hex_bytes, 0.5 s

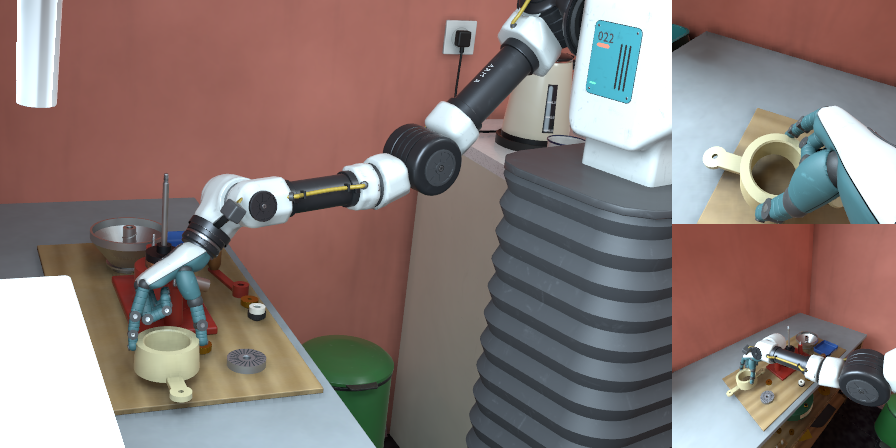R -184 644 1294, 13 90 -41, -95 0 -30, 57, tips 15 -3 125, 15 94 126, 6 45 62, -10 43 56, -22 41 51. Base. Camera 714, 3 33 94, 100 -8 0

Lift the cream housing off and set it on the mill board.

7D98018D78008008008EF800800800800800800800800800800800800800800800800800800
